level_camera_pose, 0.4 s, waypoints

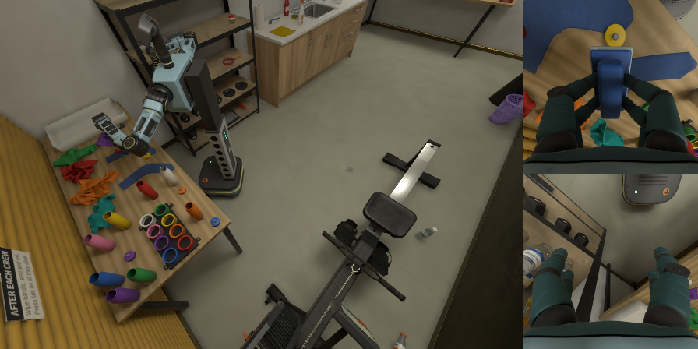R -831 819 1498, 0 100 0, -6 0 -100, 112, tips 19 -66 131, 19 66 131, -19 66 131, -19 -66 131. L -945 888 851, -1 100 0, 98 1 -19, 23, tips 19 19 130, 19 -20 131, -19 -20 131, -19 19 131. Base. Camera 1869, -4 83 56, 100 5 0
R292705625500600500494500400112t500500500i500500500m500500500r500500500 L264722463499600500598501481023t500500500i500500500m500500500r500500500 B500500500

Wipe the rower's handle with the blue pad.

R292705624500600500494500400112 L281706460501600500600499493008t500472486i500541472m500541472r500458472
